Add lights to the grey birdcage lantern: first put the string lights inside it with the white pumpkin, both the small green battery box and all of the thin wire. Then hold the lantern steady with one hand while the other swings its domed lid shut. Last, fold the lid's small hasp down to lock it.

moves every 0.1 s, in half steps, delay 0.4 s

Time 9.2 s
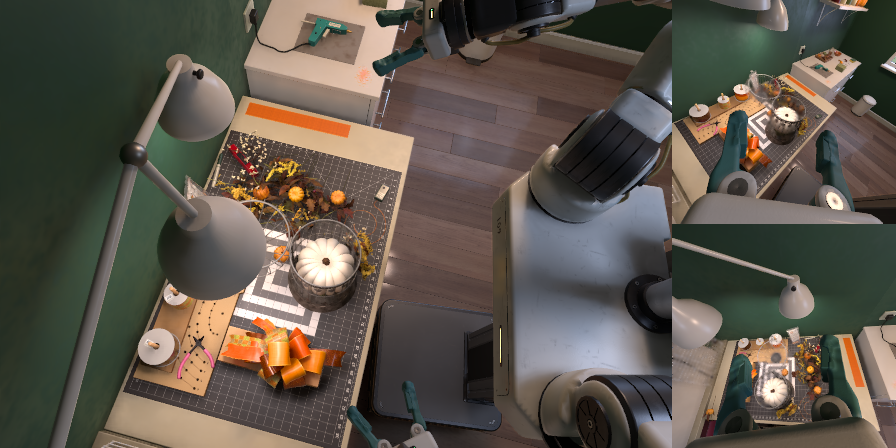C567 R522623372414550509508494600072e643603384 L526671255463537585592503539072e588588196

hold
R500502500 L500502500
R500512500e500512500 L500512500e500512500
R500524500e500526500 L500524500e501524501
R501536499e500542500 L500536500e501538501
R500546500e500544500 L500546500e499546499
R500556500e501546499 L501556499e495556491
R500554500e501546499 L501554499e498554494
R501550499e500548500 L500550500e499550496
R501546499e500546500 L500546500e500546500
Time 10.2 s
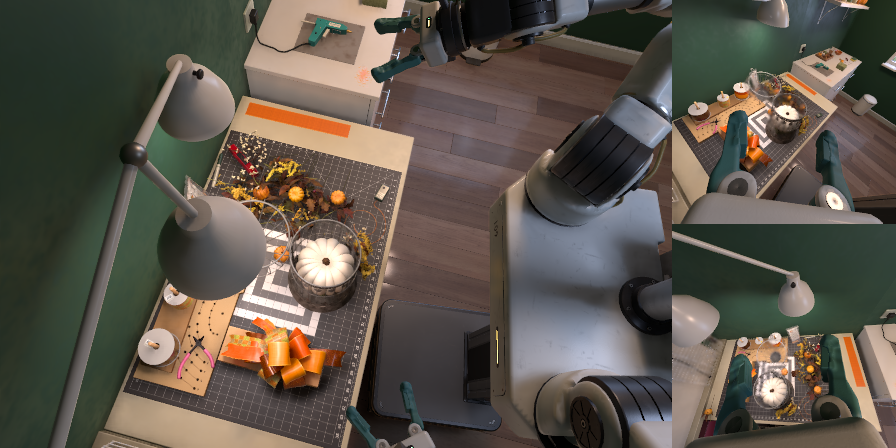C567 R522628372414551509508494600072e643610384 L526677255463537585592503539072e588595196

R501546501e500546500 L501546501e500546500
R501544501e500546500 L501544501e501544501
R501544501e500546500 L500544500e501544501
R500544500e500546500 L500544500e501544501
R500544500e500546500 L501544499e501544501
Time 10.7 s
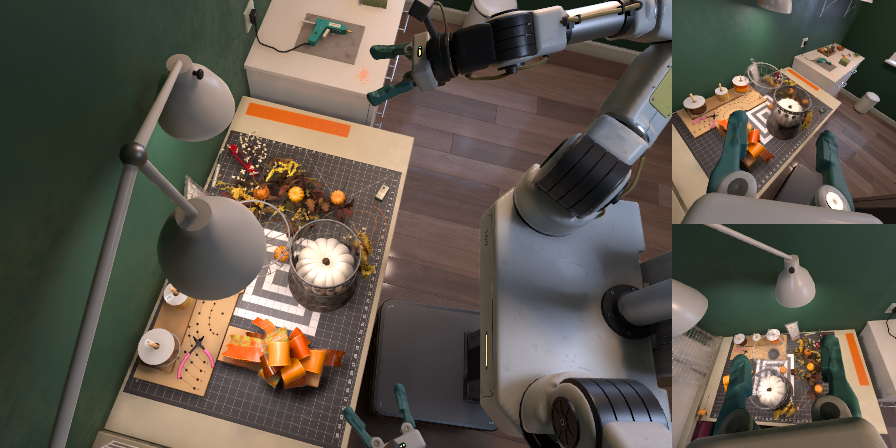C567 R522642371414550509508494600072e643622383 L526690255463537585592503539072e587608194

R500544500e500546500 L501544499e500544500
R500542500e500544500 L500542500e501542501
R501544499e500546500 L500544500e500544500
R501544499e500546500 L500544500e500544500
R500542500e500546500 L500542500e500544500
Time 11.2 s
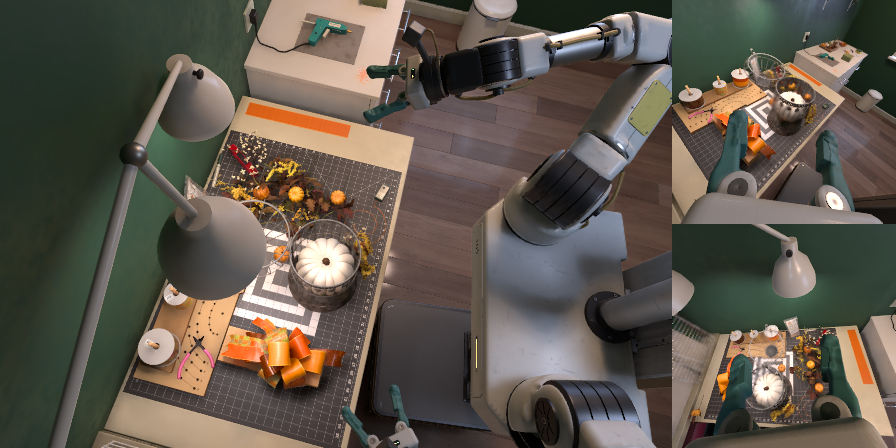C567 R522654372414550509508494600072e643633383 L526703255463537585592503539072e587619195

R500536500e499544501 L500536500e504536507
R500524500e499538501 L500524500e506526510
hold
hold
hold
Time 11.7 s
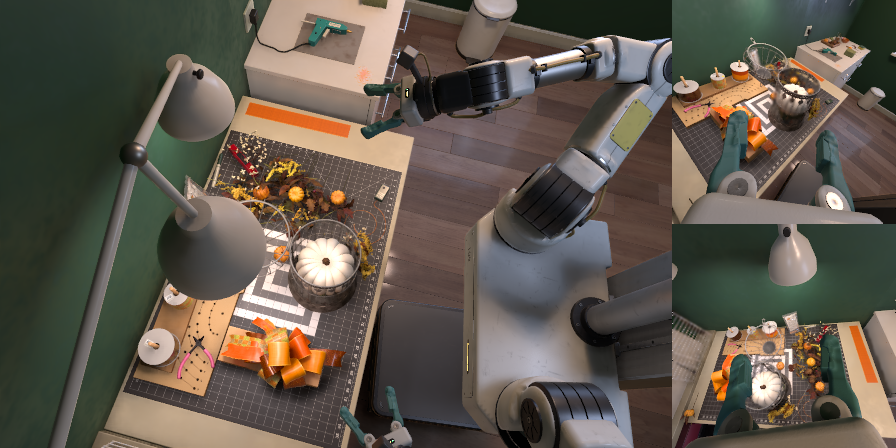C567 R522664372414551509508494600072e643645384 L526713255463537585592503539072e587630195

hold
hold
R502518509500496497500e501526516
R504538520503490495500e498556531
R508564533505482490500e496590541 L501500501
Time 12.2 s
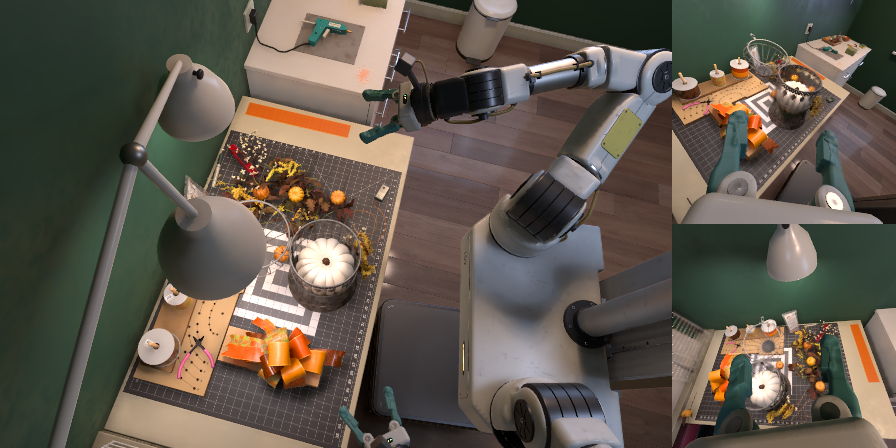C567 R522666372414550509508494600072e643647384 L526715255463537585592503539072e588631196

R510584545506476486500e500594533
R510598550505472485500
R511602552507472483500
R514606552508470482500
R517606552508470482500
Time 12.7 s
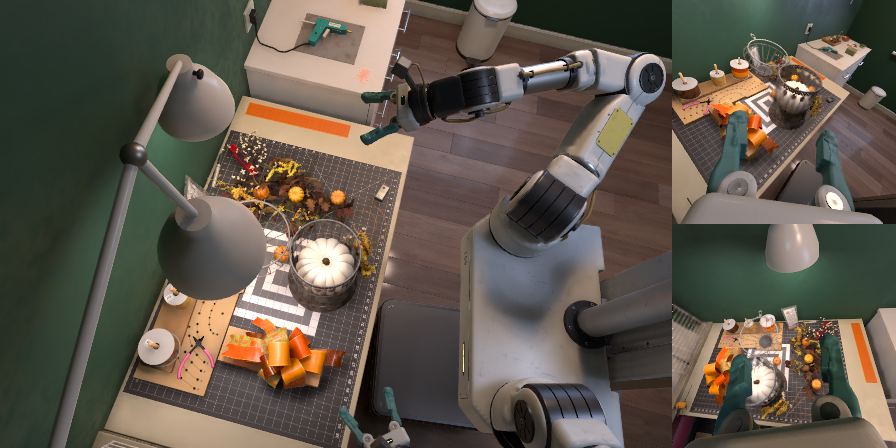C567 R524678378417555502496491600072e643662390 L526715255463537585592503539072e588631196

R518606551508470482500
R521606548508470482500
R526608544508470482500
R532608542508472482496
R536606535508472482500
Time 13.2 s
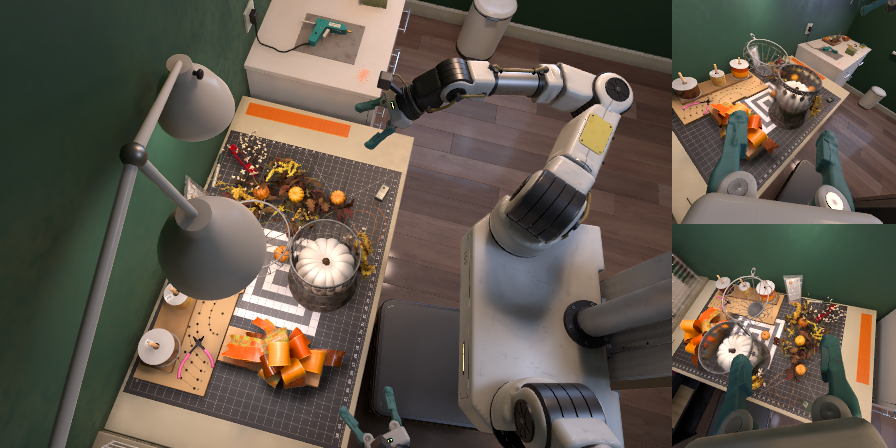C567 R526702389426566486472489595072e642678392 L526715255463537585592503539072e588631196

R539608532508472482492
R544608528508472482500
R547608525508472482497
R550606520509472484500
R553606517508470485496e489528499
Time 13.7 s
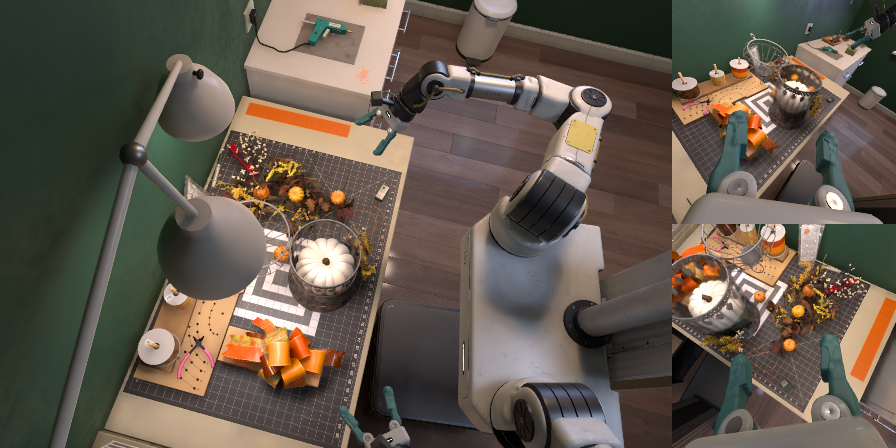C567 R535732400443578473445489583064e639688393 L526715255463537585592503539072e588631196

R556606517507472483500e484530501
R553606517508472482497e480528502
R550600517508474482500
R547590514508476485500
R536570511506482489500
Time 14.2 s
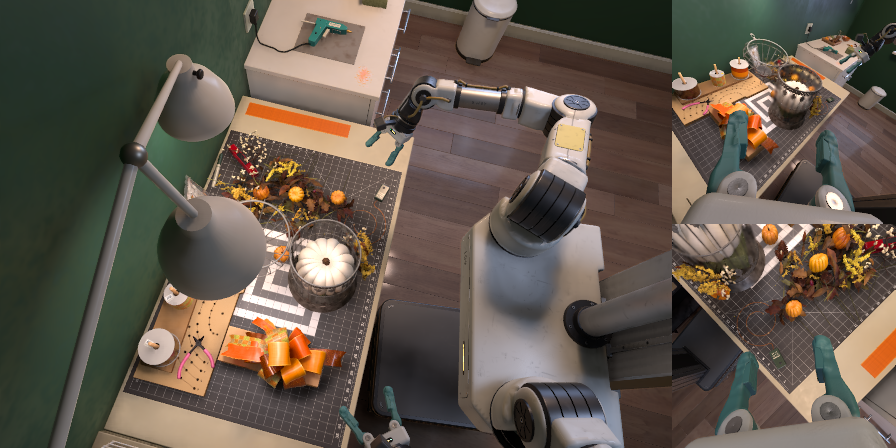C567 R546757405460585466427493568057e636695393 L526715255463537585592503539072e588632196

R525546507505488493500
R512522505
R504508502501498499500
hold
hold
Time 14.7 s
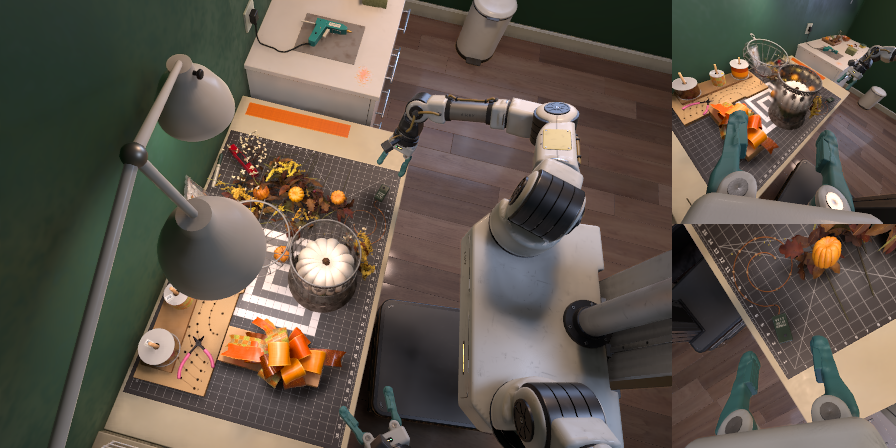C567 R557780409478591465414500551054e631700394 L526715255463537585592503539072e588631196

hold
hold
hold
R501496499
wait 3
R495516491
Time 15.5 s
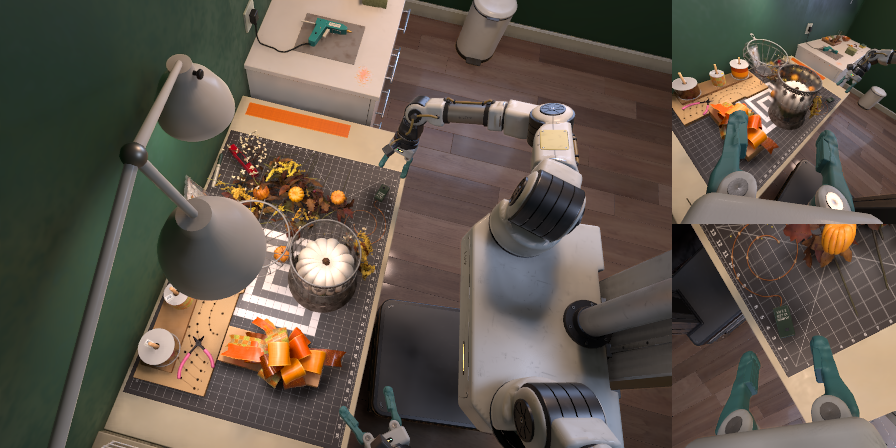C567 R558781409479591465414500550054e631700394 L526715255463537585592503539072e588632196

R491536484
R485560474
R482572468
R483568469500498500500
R487558474
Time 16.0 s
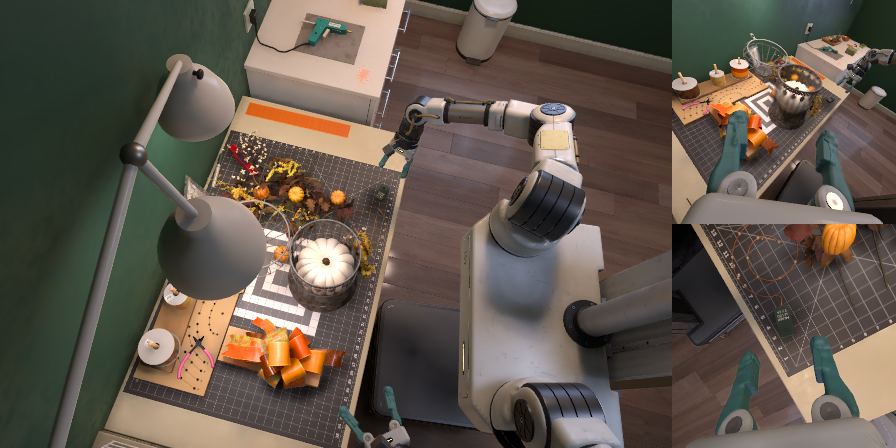C567 R557783409479591465414500550054e630701394 L526715255463537585592503539072e588632196

R491544481
R492534485
R496518493
R499506496
hold
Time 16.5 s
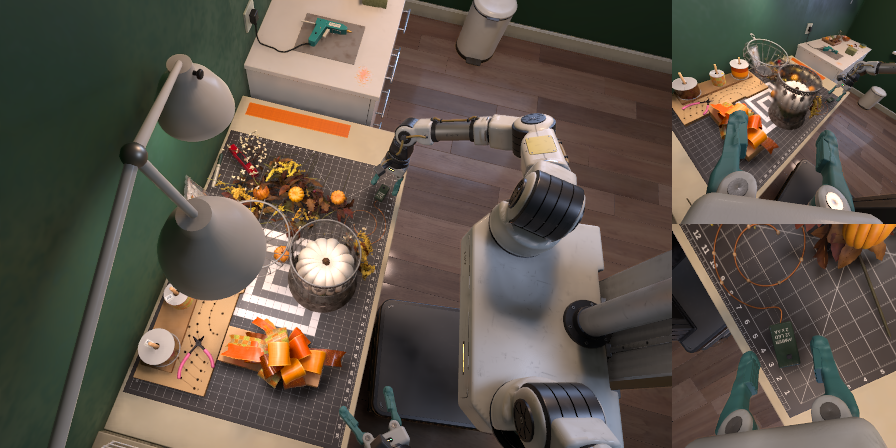C567 R553799402480591464413500549054e623709392 L526715255463537585592503539072e588631196

R500498500500500500460
R500498500500500500460
R500498500500500500460
R501498499500500500460
R501498499500500500473
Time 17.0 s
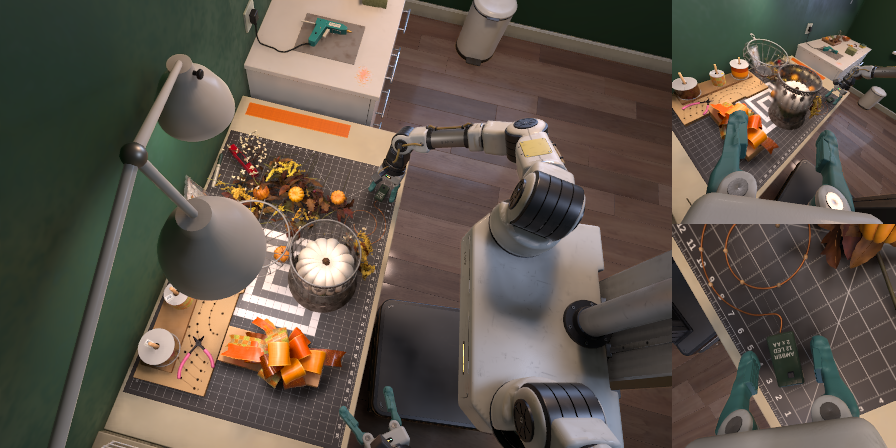C567 R553802400480591464413500549054e622711391 L526715255463537585592503539072e588632196

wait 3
R514490495
R529480493501500499500e534492494
R539468490e550480493
R540456488
R526436487500500500500
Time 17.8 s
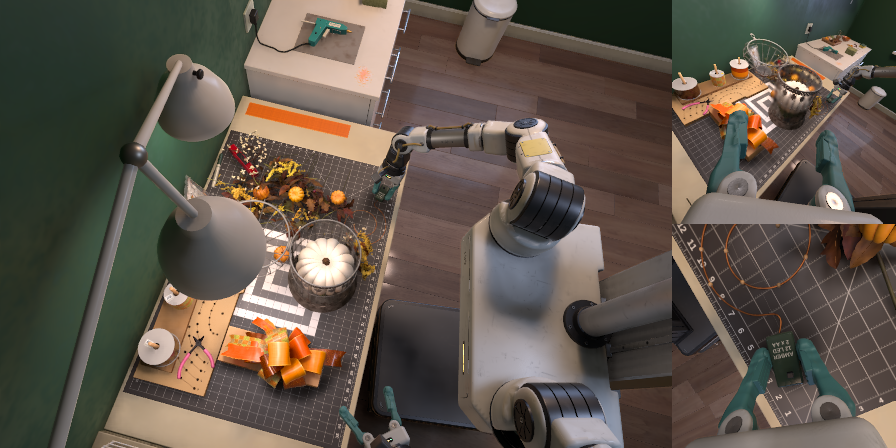C567 R553802400480591464413500550026e623710391 L526715255463537585592503539072e588632196

R509416489
R498404491
R495400491500500497500e524452506
R495400491
R495400491501500499500
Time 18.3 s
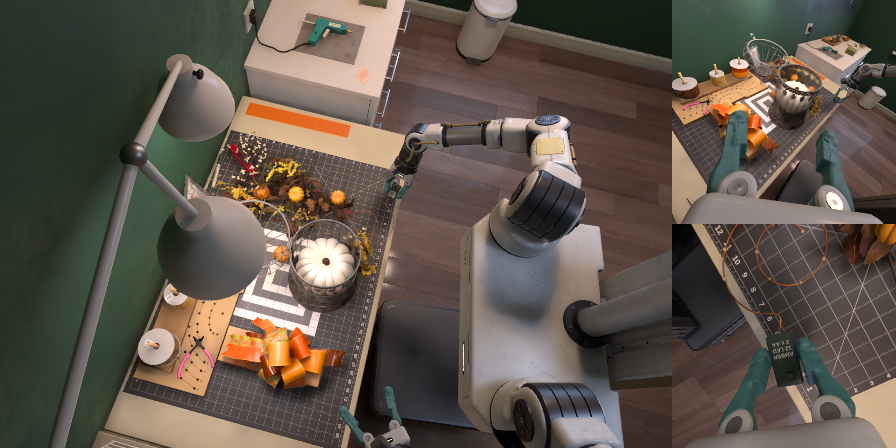C567 R560789398480592466413499550026e635702391 L526715255463537585592503539072e588632196

R494402490
R492400488
R489396488501500499500e510454502
R488390487503500497500e503454503
R484386485504500496500e501450504
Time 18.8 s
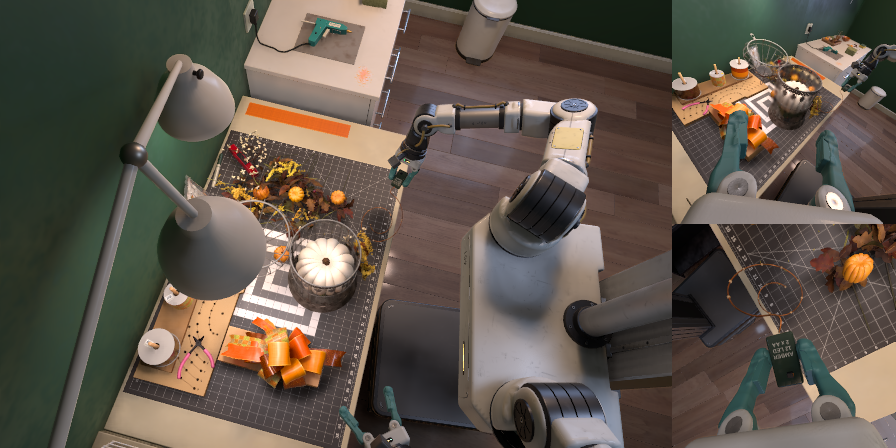C567 R559764396481593467413500550026e640689392 L526715255463537585592503539072e588632196

R483384483504500496500
R481384482504498496500
R481382482504498496500
R481382479506500498500
R481384479506500498500
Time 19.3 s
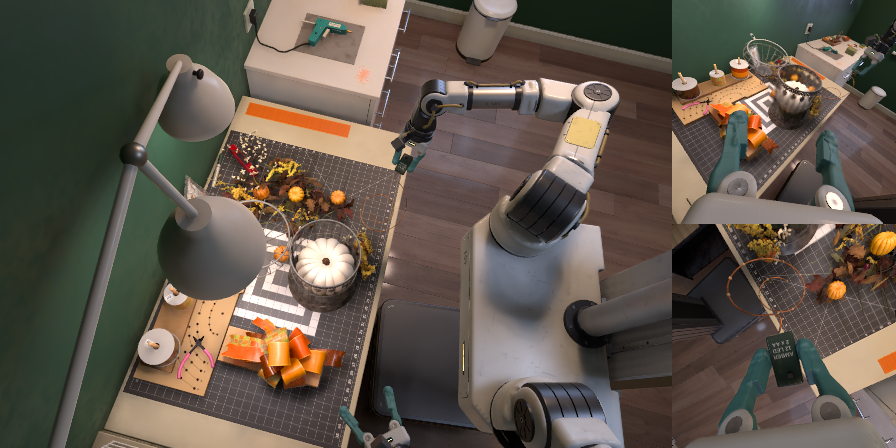C567 R556738392483594471414500550026e642677393 L526715255463537585592503539072e588632196

R481384479503500497500
R479386479503500497500
R468400467504500496500
R456416456504498496500
R443446441503498497500
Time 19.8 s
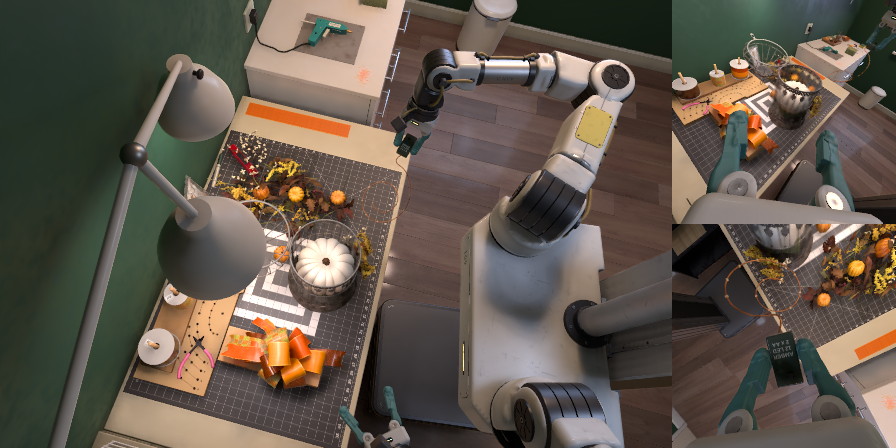C567 R552709388485596476414500550026e638663393 L526715255463537585592503539072e588632196

R435472432503500500500
R432490429503500500500
R435496432
R437498435501500499500
R441498437
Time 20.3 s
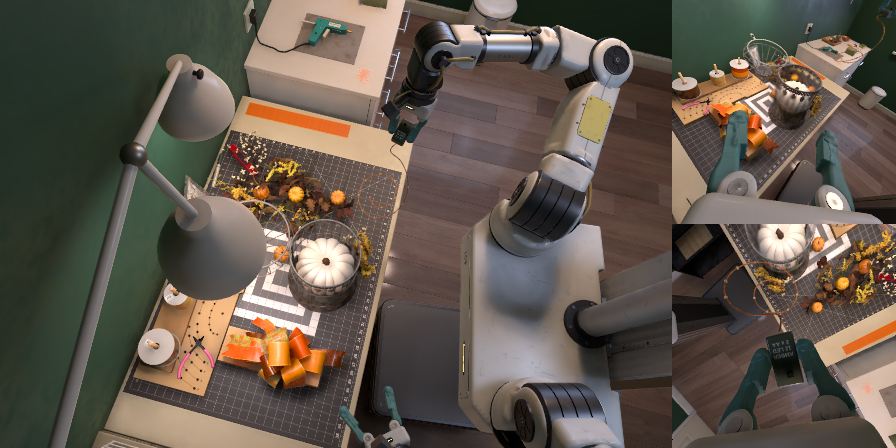C567 R543693378489597479413501550026e625652395 L526715255463537585592503539072e588632196

R443498439503500500500
R445498442
R455496452
R465496464
R481496479
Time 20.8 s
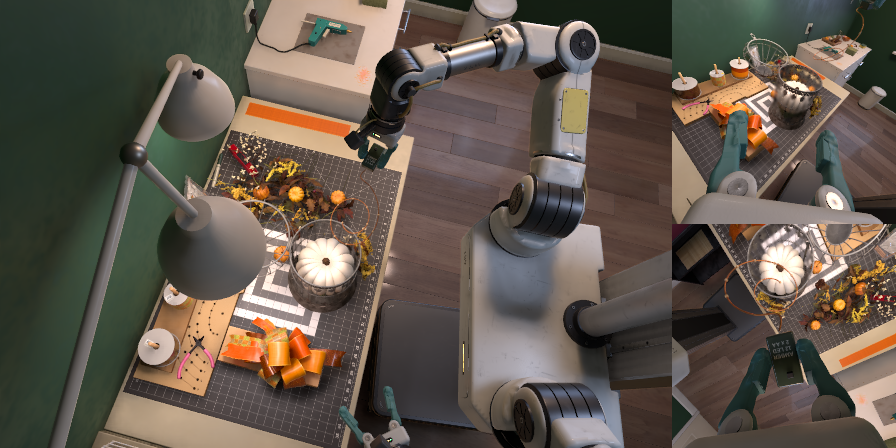C567 R527692362490598481413501550026e605646396 L526715255463537585592503539072e588631196

hold
hold
R503498500500500500500
hold
hold
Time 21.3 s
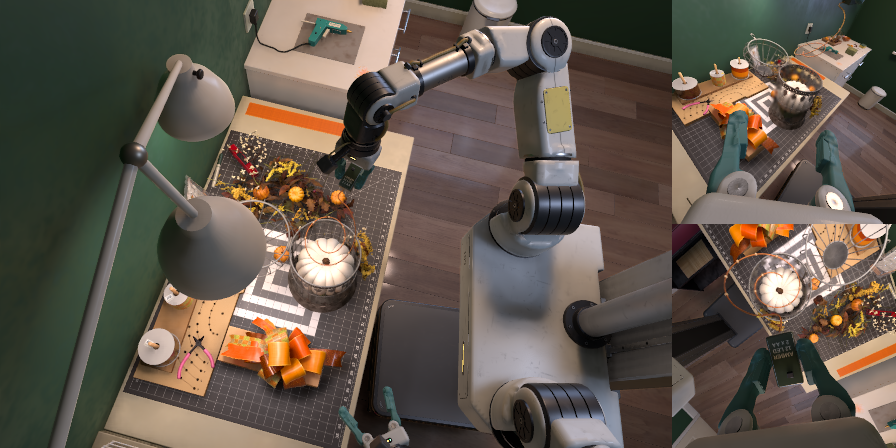C567 R518692353490598482413500550026e596644394 L526715255463537585592503539072e588631196

hold
hold
hold
hold
hold
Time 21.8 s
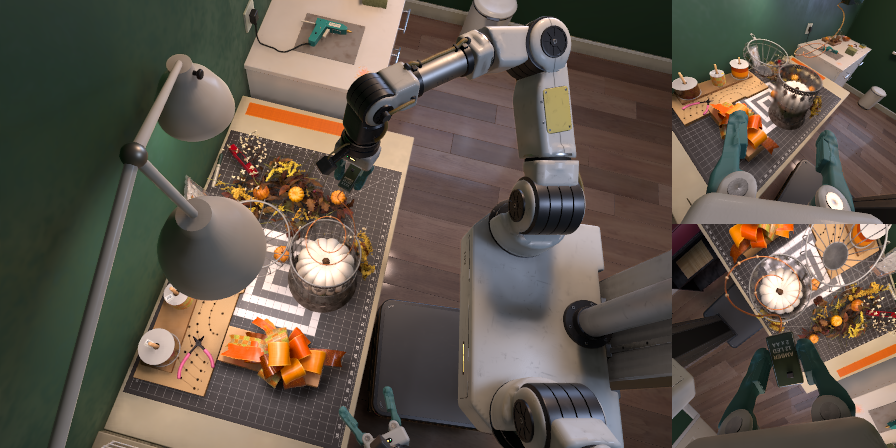C567 R518692353490598482413500550026e596644394 L526715255463537585592503539072e588632196

hold
hold
hold
hold
R500514503
